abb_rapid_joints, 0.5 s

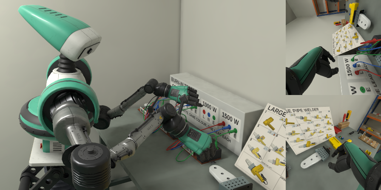R joints 37 82 -31 133 43 -73 108, 486 -289 994, 35 33 -88, 69 -72 1, 10, tips 15 29 125, 15 65 125, 6 43 74, -10 40 66, -22 39 59. L joints 29 15 -23 119 22 -53 -55, 584 44 1037, 88 6 -46, -21 94 -27, 12, tips 15 -28 125, 15 -66 126, 6 -43 74, -10 -40 66, -21 -39 60. Torso joints 253. Base. Camera 84 -1186 1559, 19 92 -34, 98 -21 -2
T_ROB_R: MoveAbsJ [36.6,81.6,-31.0,133.5,43.1,-73.5,107.9], vmax, fine, tool0;
T_ROB_R: g_MoveTo 10.4;
T_ROB_R: Set_thumb [14.9,28.6,124.6];
T_ROB_R: Set_index [15.2,64.9,125.5];
T_ROB_R: Set_middle [6.3,43.1,73.9];
T_ROB_R: Set_ring [-9.8,39.7,66.0];
T_ROB_R: Set_little [-21.6,39.3,59.2];
T_ROB_L: MoveAbsJ [28.9,14.9,-23.4,118.7,22.4,-52.8,-54.6], vmax, fine, tool0;
T_ROB_L: g_MoveTo 11.7;
T_ROB_L: Set_thumb [15.0,-27.9,124.6];
T_ROB_L: Set_index [15.3,-65.7,125.7];
T_ROB_L: Set_middle [6.2,-43.3,74.2];
T_ROB_L: Set_ring [-9.8,-40.3,65.8];
T_ROB_L: Set_little [-21.4,-39.1,59.6];
Set_torso [253.0];
Set_base [0.0,0.0,0.0];

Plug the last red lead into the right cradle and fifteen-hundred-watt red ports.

T_ROB_R: MoveAbsJ [36.7,81.6,-30.9,133.6,43.2,-73.5,107.9], vmax, fine, tool0;
T_ROB_R: g_MoveTo 10.3;
T_ROB_R: Set_thumb [15.6,29.1,124.8];
T_ROB_R: Set_index [15.5,64.8,125.4];
T_ROB_R: Set_middle [6.2,43.2,74.1];
T_ROB_R: Set_ring [-9.8,39.5,65.2];
T_ROB_R: Set_little [-21.8,39.5,58.8];
T_ROB_L: MoveAbsJ [30.1,13.5,-23.0,122.0,21.5,-57.9,-53.5], vmax, fine, tool0;
T_ROB_L: g_MoveTo 11.8;
T_ROB_L: Set_thumb [15.1,-28.0,124.7];
T_ROB_L: Set_index [15.0,-66.2,125.7];
T_ROB_L: Set_middle [6.1,-43.5,74.4];
T_ROB_L: Set_ring [-9.9,-40.5,66.4];
T_ROB_L: Set_little [-21.3,-39.5,59.2];
Set_base [0.0,0.1,0.0];
